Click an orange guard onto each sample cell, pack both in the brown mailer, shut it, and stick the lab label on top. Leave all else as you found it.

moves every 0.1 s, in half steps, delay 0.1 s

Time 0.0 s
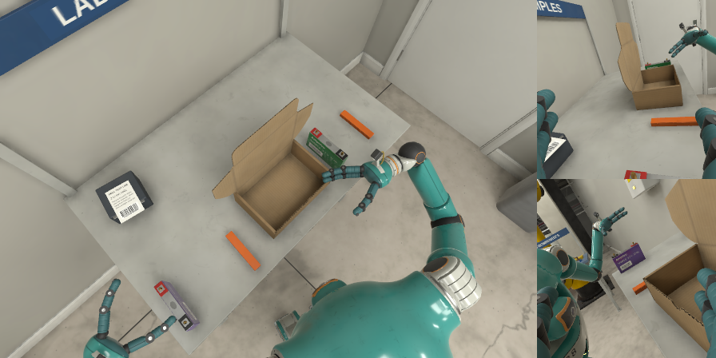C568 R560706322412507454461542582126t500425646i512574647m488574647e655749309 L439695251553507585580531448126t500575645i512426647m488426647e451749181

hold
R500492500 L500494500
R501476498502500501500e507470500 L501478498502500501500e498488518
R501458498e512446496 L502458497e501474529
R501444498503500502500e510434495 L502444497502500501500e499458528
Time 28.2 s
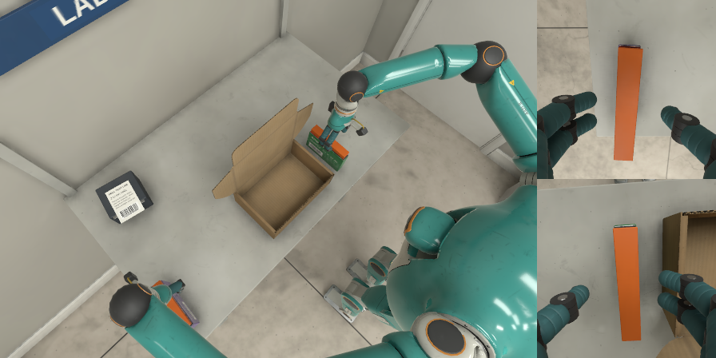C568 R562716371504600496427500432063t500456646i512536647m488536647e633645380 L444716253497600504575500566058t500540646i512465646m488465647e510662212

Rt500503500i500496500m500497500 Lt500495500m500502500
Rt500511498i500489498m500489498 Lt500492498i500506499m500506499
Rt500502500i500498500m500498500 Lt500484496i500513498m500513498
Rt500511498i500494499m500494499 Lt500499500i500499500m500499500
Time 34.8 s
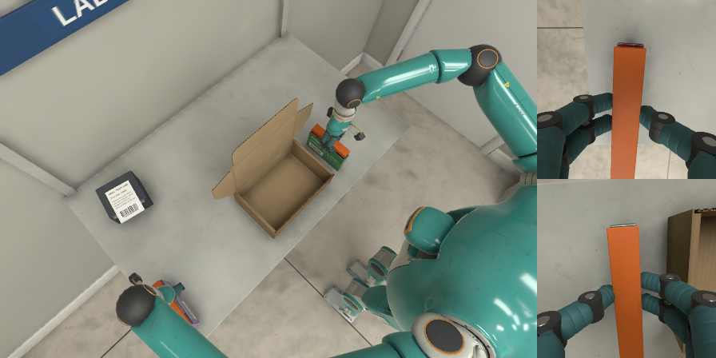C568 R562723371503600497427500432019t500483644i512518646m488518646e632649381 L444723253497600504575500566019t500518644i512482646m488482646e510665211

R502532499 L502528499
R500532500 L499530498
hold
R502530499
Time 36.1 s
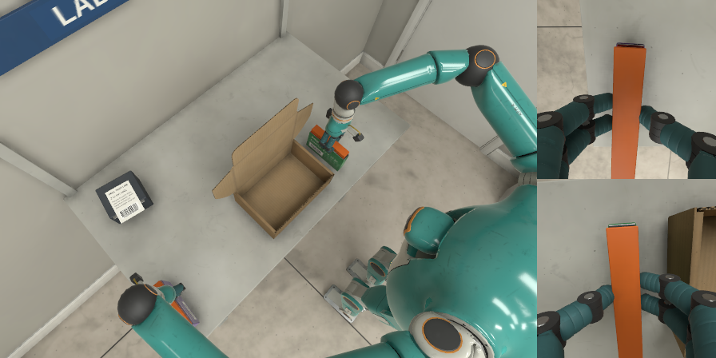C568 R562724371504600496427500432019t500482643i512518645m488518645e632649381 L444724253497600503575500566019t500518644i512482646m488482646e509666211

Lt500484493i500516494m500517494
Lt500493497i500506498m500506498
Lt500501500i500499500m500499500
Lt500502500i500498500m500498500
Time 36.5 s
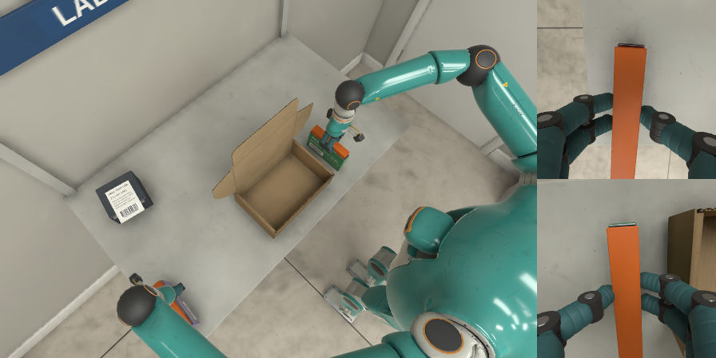C568 R562724371503600497427500432019t500482644i512518645m488518646e632649381 L445723253496600504575500566020t500519644i512482646m488482646e510665211

Lt500502500i500496500m500497500
Lt500503500i500496500m500496500
Lt500513500i500488500m500487500
Lt500521501i500483501m500483501
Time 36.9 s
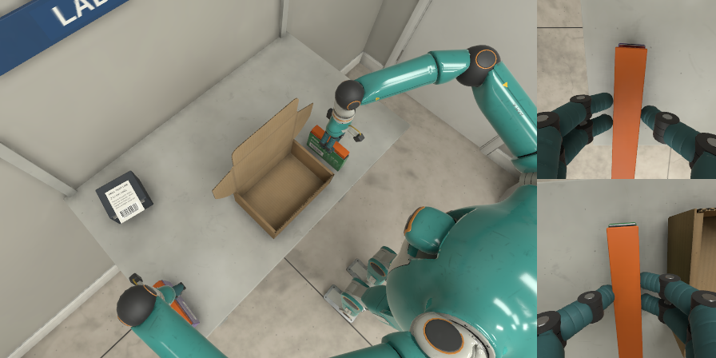C568 R562724371503600497427500432019t500482644i512518645m488518646e632649381 L444723253497600504575500566026t500522645i512479646m488479646e510665211

Lt500524501i500479501m500474500
Rt500519492i500487495m500487495 Lt500526501i500474501m500473500
Rt500508497i500493498m500493498 Lt500528500i500471500m500472500
Rt500499500i500501500m500501500 Lt500529499i500469499m500472499
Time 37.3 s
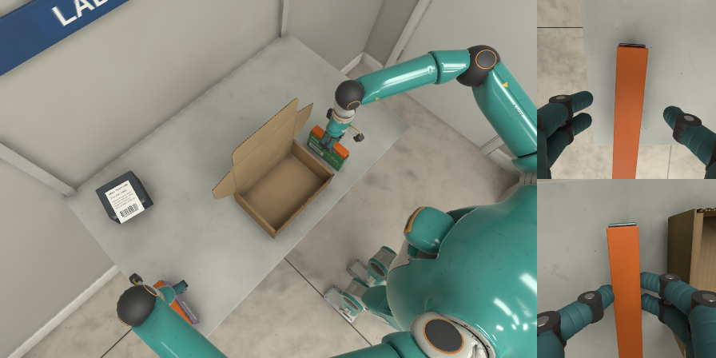C568 R562724371503600497427500432019t500482644i512518645m488518646e632649381 L444723253497600504575500566075t500548646i512457648m488454647e510665211

Rt500498500i500502500m500502500 Lt500526494i500469493m500471493
Rt500498500i500503500m500503500 Lt500524490i500474489m500477491
Rt500497500i500504500m500504500 Lt500527481i500475486m500471483
Rt500487500i500512500m500512500 Lt500521484i500478486m500477486
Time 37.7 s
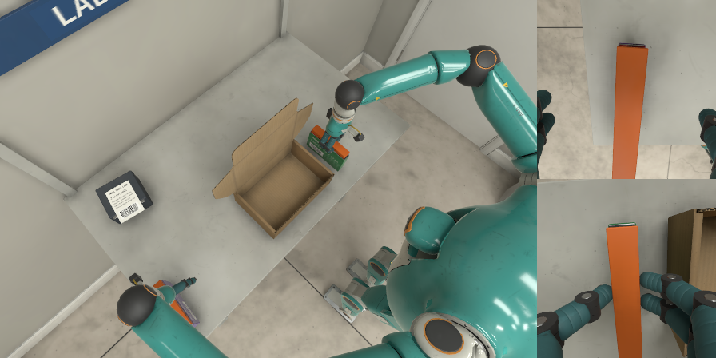C568 R562724371503600497427500432024t500479644i512520646m488520646e632649381 L445723253497600504575500566126t500581642i512420643m488421643e510665211

Rt500479501i500518501m500518501 Lt500512490
Rt500476502i500525501m500525501 Lt500505495m500494495
Rt500472501i500527501m500526501
R501500502500496503500t500471500i500528500m500528500 L501500502497504500500i500499499
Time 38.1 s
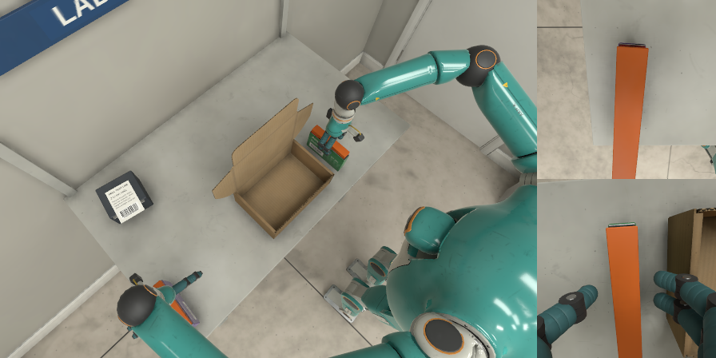C568 R562724371504600497427500432060t500460645i512537647m488537647e632649381 L445723253497600504575500566126t500601627i512399630m488398629e510665211

R501498504498484507500t500471498i500526499m500526499 L503496500493516501500
R502494506497470513500t500472493i500526495m500526495 L504494502487530503500
R503490507495456519500t500474488i500524491m500524491 L508490504479544506500
R503488510495446525500t500475483i500527486m500527486 L511488504476554509500
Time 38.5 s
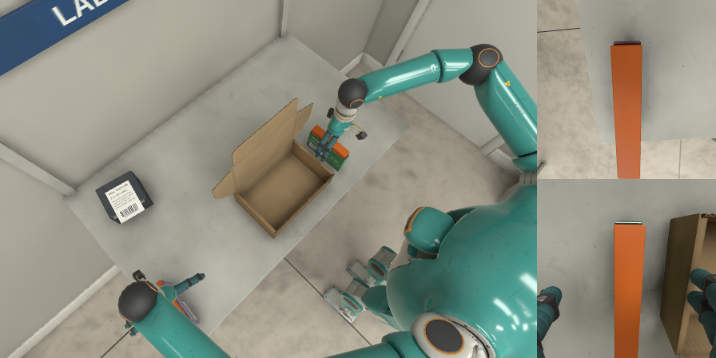C568 R562723372499600496436496424126t500425644i512571646m488570646e635649382 L445723252496600499582504557126t500602626i512398629m488399630e509665212

R504490512494442528500t500481485i500524485m500524485 L513486503475558507500
R504488512493440529500m500517489 L513486503472560507500
R504490512493440529500i500508494 L513490503471560508500
R504496512494442533500 L513496503468558508500
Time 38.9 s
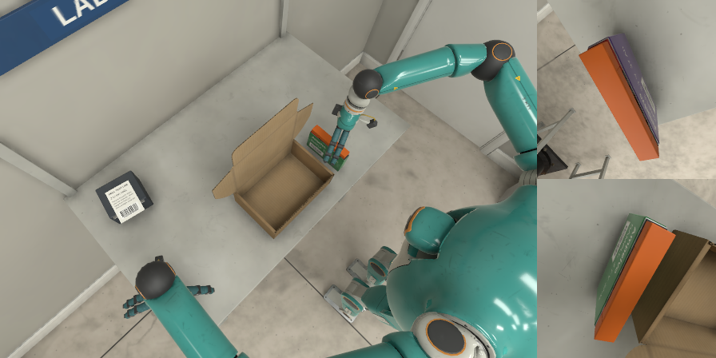C568 R563720374483598488475484405126t500400627i512599631m488599631e646652388 L447720253486598484597516516126t500602626i512398629m488399630e510662212

R507506512493446539500m500501499 L513504507464554509500
R511514514492450545500 L516514510458550511500
R513524516491454549500 L516524513452544513500
R511532514489458553500 L516532513449540516500e491512536
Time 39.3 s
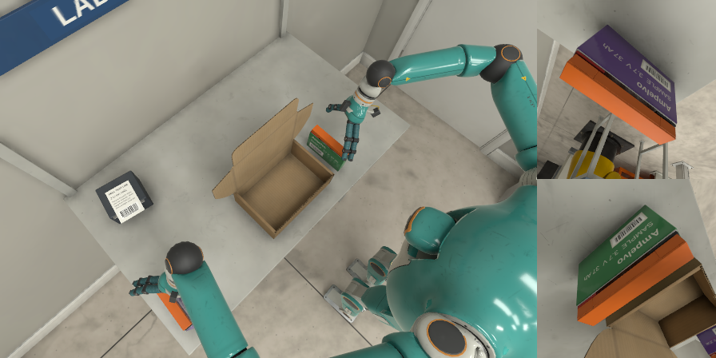C568 R564721376464589473520479404126t500398626i512602629m488602629e659661393 L450720254469589467593521471126t500602626i512398629m488399630e510662212

R513540513487464557500 L514540514445536518500
R514544514485468558500 L516544513445532518500
R514542517487470557500 L517544515445530518500
R511540514489474553500 L514540511451526516500
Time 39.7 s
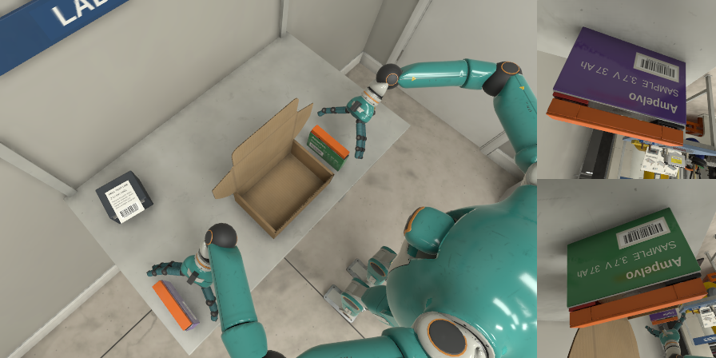C568 R566728379443567453553486416126t500398626i512602629m488602628e672679394 L453728256448566447578513439126t500602626i512398629m488399630e508667221

R509532508491480543500 L512534508462520513500e500522544
R507522505493486529500 L507522505475514510500e501508533
R503510503497492515500 L503508503488508504500e501502517
Le499502506
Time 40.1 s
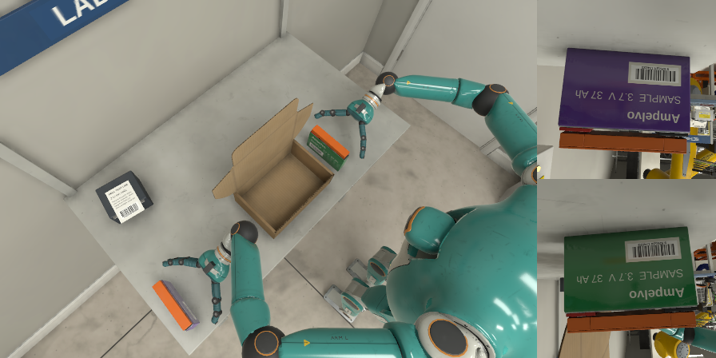C568 R568734381434543439567499426126t500398626i512602629m488602628e675696390 L455734258433544440567501425126t500602626i512398629m488399630e507671230

R499500498
hold
hold
hold
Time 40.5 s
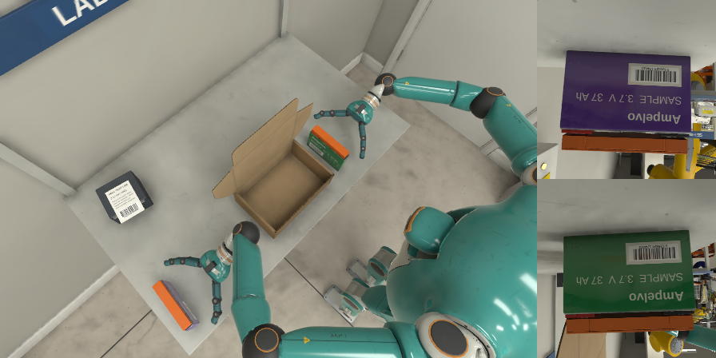C568 R568735381434542438568501427126t500398626i512602629m488602628e675698390 L455735258432543440566499425126t500602626i512398629m488399630e507672230

R498498501 L499502498
hold
hold
hold
L496492498510494497500
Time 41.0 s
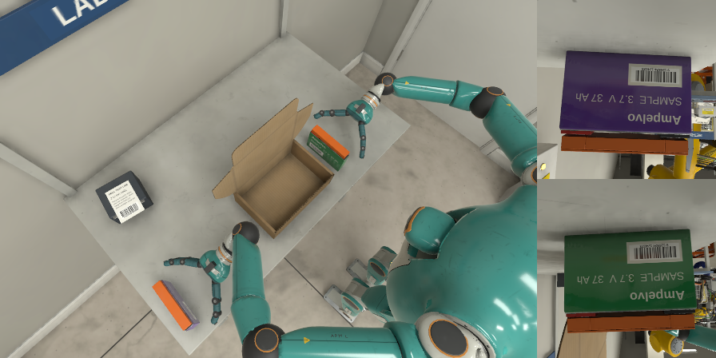C568 R568735381434542438568501427126t500398626i512602629m488602628e675698390 L455735258432543440566499425126t500602626i512398629m488399630e507672230

L493480495522486492500
L491468492538478487500
L488462489549474484500
L484456487553470483500
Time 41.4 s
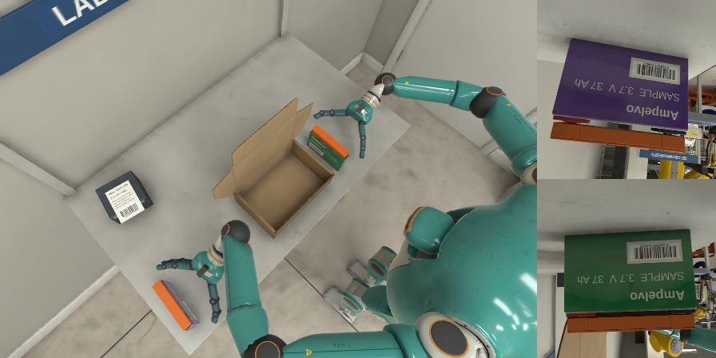C568 R568735381434542438568501427126t500398626i512602629m488602628e675698390 L453730257443559443575510434126t500602626i512398629m488399630e507668226

L484454487555468482500m500500501
L484458487555466482500t500499501i500501501m500499500
L484462487553462483500t500496504i500505503m500504503
L486470489548456487500t500497502i500502501m500502501
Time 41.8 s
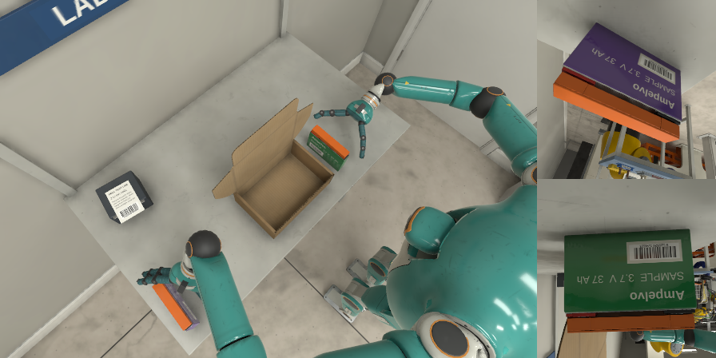C568 R568735381434542438568501427126t500398626i512602629m488602628e675698390 L451722254464585461590521461126t500601626i512398629m488398630e509661215

L485476491545452489500t500492506i500506504m500506504
L487484493538448490500t500495504i500506503m500503501
L486488496534444491500t500492507i500510506m500508504
L487494497529440492500t500492507i500510506m500511506
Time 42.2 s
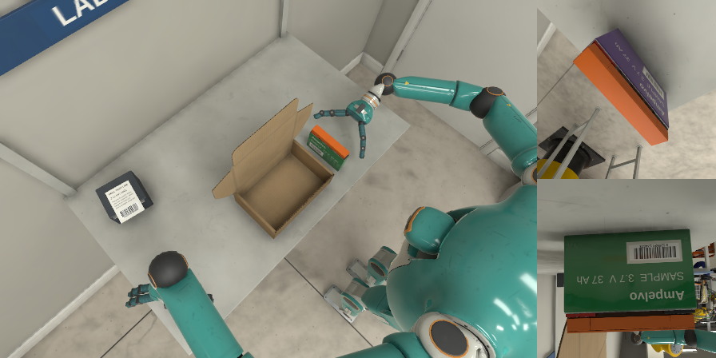C568 R568735381434542438568501427126t500398626i512602629m488602628e675698390 L448717253482596481598519504126t500595632i512406634m488405633e510659211

L487496497528440493500t500497502i500503502m500502501
L489498496525442493500t500499501i500503502m500501501
L490498498525444493500t500492506i500508506m500508506
L493500498521456494500t500499501i500502501m500503502
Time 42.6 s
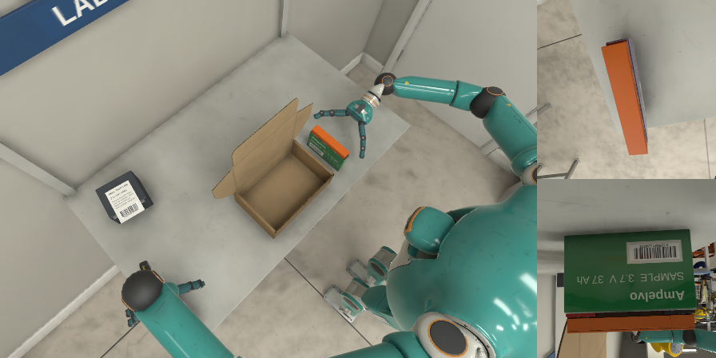C568 R568735381434542438568501427126t500398626i512602629m488602628e675698390 L446716253494600496587508549126t500590636i512412638m488410636e510660212

L493498498515468496500t500490505i500508504m500510505
L496498498506482498500t500494504i500506504m500506504
Lt500490506i500510506m500511506
Lt500492505i500509505m500509505
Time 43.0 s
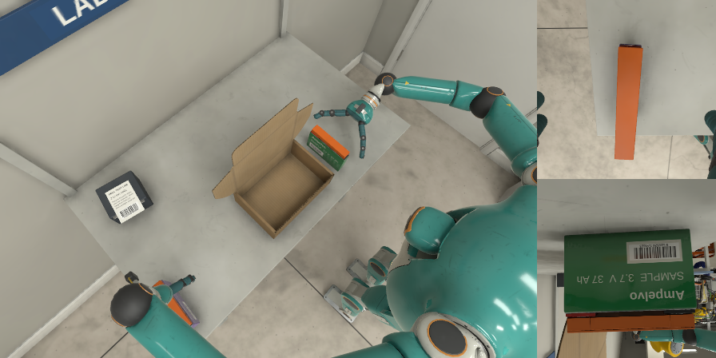C568 R568735381434542438568501427126t500398626i512602629m488602628e675698390 L445716253497600503575500566126t500581642i512420643m488419642e510661211

Lt500491503i500511503m500511504
Lt500492501i500510501m500509502
Lt500494500i500513500m500514500
Lt500496500i500512500m500512500
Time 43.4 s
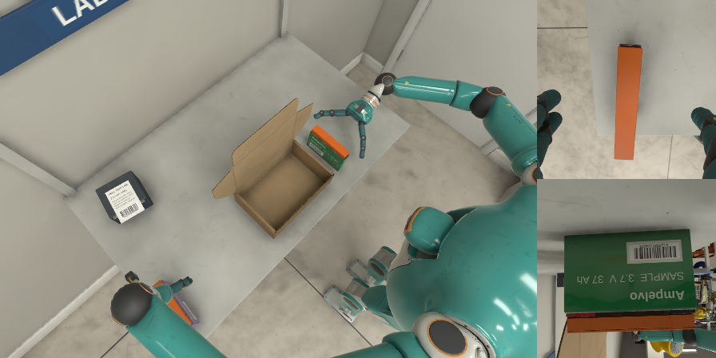C568 R568735381434542438568501427126t500398626i512602629m488602628e675698390 L445716253496600503575501566121t500570646i512433647m488432647e510661211

Lt500492500i500505500m500511500
Lt500491500i500505500m500505500
Lt500491500m500503500
Lt500497501i500506501m500505501
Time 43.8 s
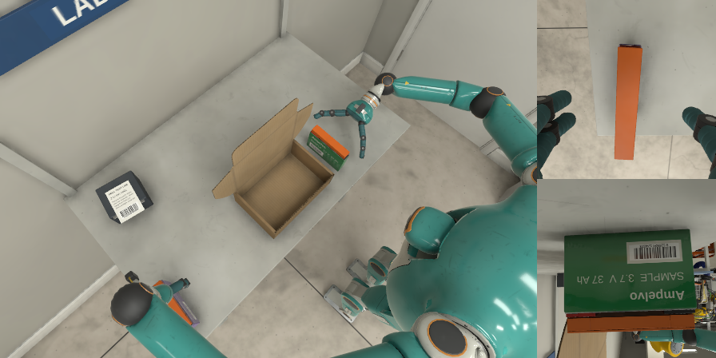C568 R568735381434542438568501427126t500398626i512602629m488602628e675698390 L445716253496600503575501566101t500561646i512442647m488444647e510661211

Lt500486502i500516501m500515501
Lt500498499i500501500m500500499
Lt500495500i500503500m500502500
Lt500505498i500492499m500492499
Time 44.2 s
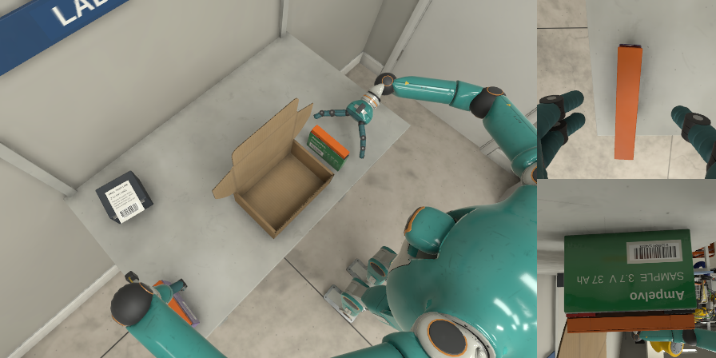C568 R568735381434542438568501427126t500398626i512602629m488602628e675698390 L445716253496600503575501566085t500553647i512451647m488451647e510661211

Lt500500499i500503499m500504500
Lt500491499i500510499m500511499
Lt500486500m500511500
Lt500488500i500512500m500512500
